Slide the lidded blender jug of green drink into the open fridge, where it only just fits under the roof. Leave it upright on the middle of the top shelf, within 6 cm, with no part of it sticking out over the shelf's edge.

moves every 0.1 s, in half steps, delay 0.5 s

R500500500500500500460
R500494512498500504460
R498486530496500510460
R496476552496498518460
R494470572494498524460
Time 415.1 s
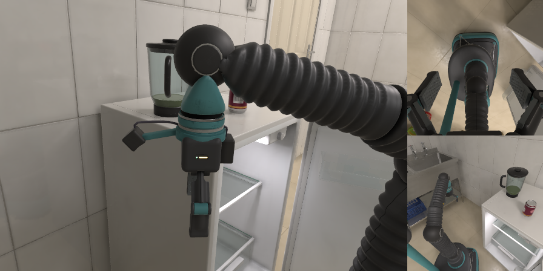C519 R503567347500600500491500600096e593542353

R496462588492498530474
R494458598492500534500
R496456600494500538500
R498456602494500538500
R500458600496500538500
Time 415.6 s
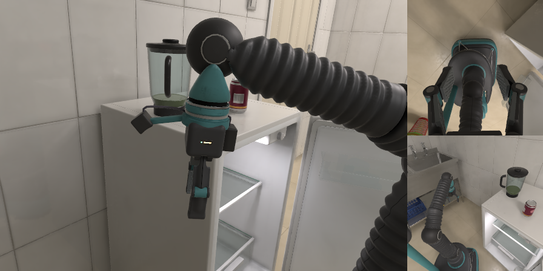C519 R502563357489599496490503599043e597543350

R500462600496500538500
R504462596496500540500
R504464594496500540500
R506464592498500538500
R506468592498500538500
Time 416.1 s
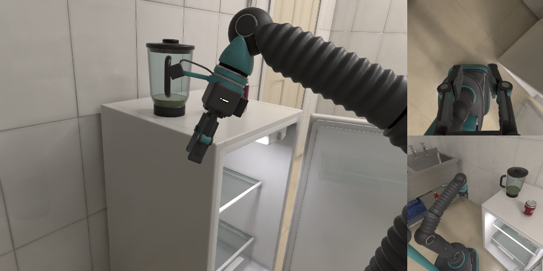C519 R501551383458590488487507599037e596543341

R508468592496500538500
R510470592496500540500
R512472590496500540500
R514472588496500540500
R514472588496500538500
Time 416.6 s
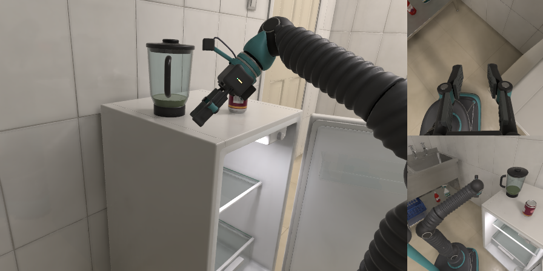C519 R502543405432572485485506599037e588543339

R514474586496500540500
R514476584496498540500
R516476584496498540500
R516478578498500536500
R514480566498500532500
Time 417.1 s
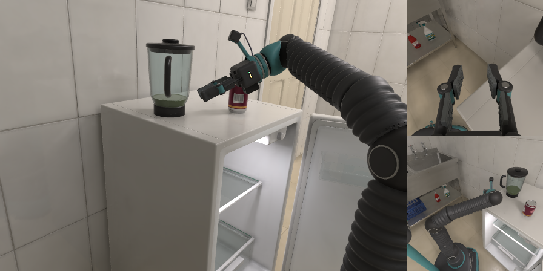C519 R506534431410540482482504598037e579541353

R510484550498500526500
R506490536498500518500
R504496520498500510500
hold
R500500502
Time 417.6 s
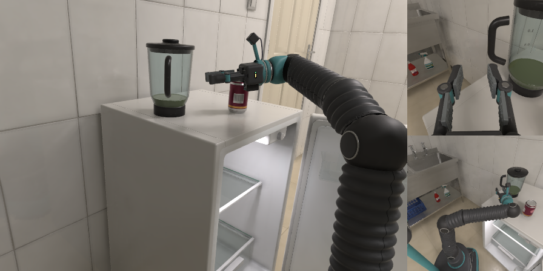C519 R510528452402509481480501598037e578543369

hold
hold
R470500492500508500500
R440498486500516500500
R412498482500520500500
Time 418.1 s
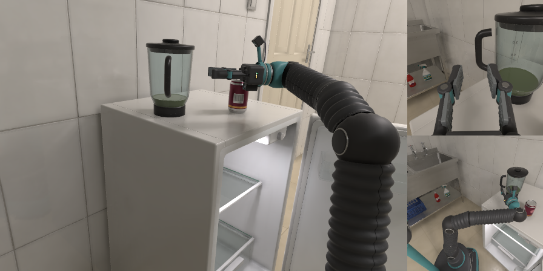C519 R511526457402500480480500598037e577544374

R398500484500518500500
R390500486500514500500
R396500490
R414500494500504500500
R438500496
R468498498
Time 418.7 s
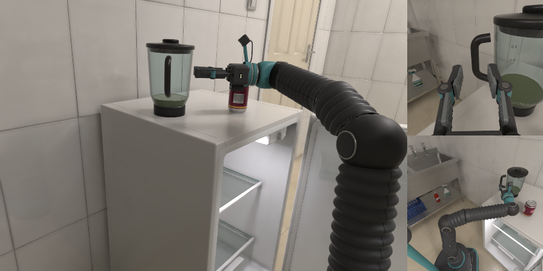C519 R497526454400500491491500600037e576543368

R488498500
hold
hold
hold
R500500498500500500463
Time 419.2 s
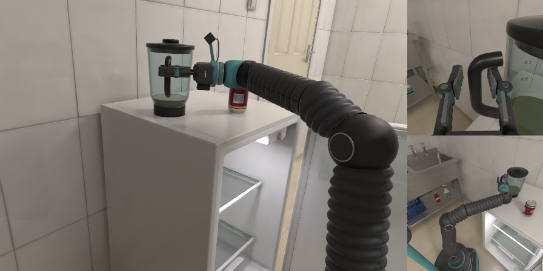C519 R475526452400500496496500600037e572543368

hold
hold
hold
hold
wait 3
R500496500506500500500
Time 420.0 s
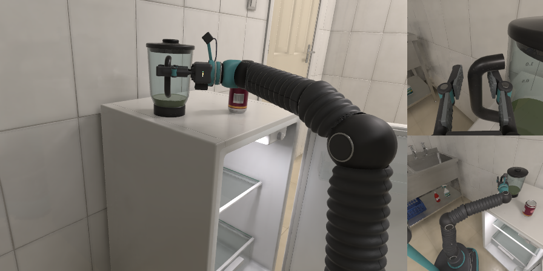C519 R475526452400500496496500600030e572543368

R500488500516500500500
R502476500522500502500
R506462496526500502500
R510458494524500500500
R512458494518500500500
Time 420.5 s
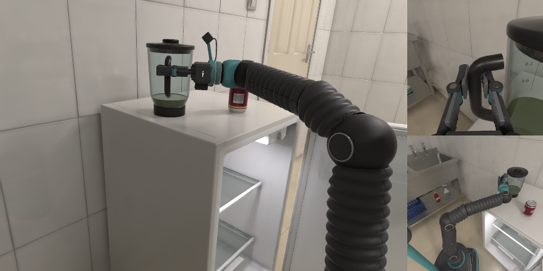C519 R475526452400500496496500600018e572543368

R508470496
R504484498510500502500
hold
hold
R500496498508500500500
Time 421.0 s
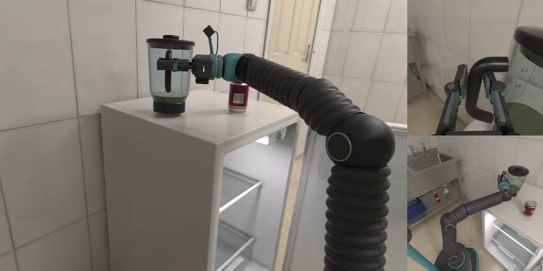C519 R476520452400501495495488599022e572543369

R504496498510502500500
R518494490512502500500
R538492482512504500500
R558490470512506500500
R572490462512508500500
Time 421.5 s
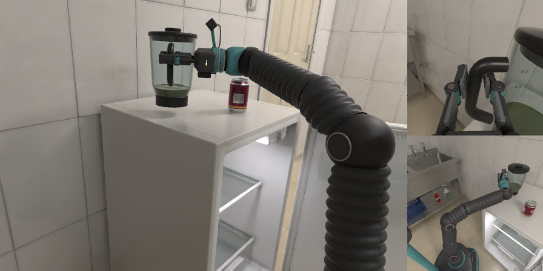C519 R477518452400500495496486599022e572543369

R584490456512510500500
R594490454512510500500
R598492450510510498500
R598492448508512498500
R596490446508512498500
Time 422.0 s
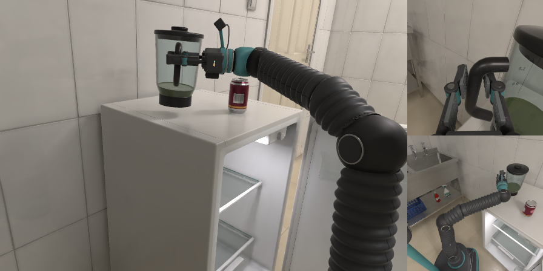C519 R486517447400500499499482598022e577542358

R596490444510512498500
R596494444510514498500
R596496444508514498500
R594504448508514498500
R594514450508514498500
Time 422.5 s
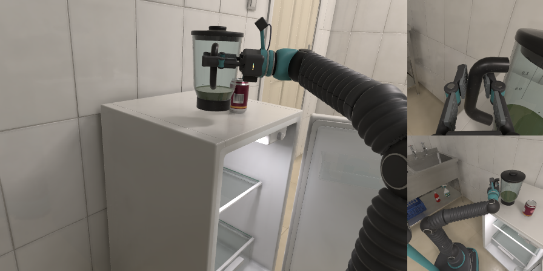C519 R511516435400499510510480598023e581543335

R588534458508514498500
R578556466508512496500
R564578480508510496500
R550592492508508496500
R538602500
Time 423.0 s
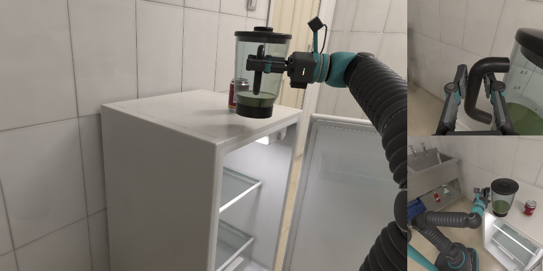C519 R537516421403499523522479595023e569548318

R530606502506502496500
R524606504
R520606506
R520608508
R518608508506498496500
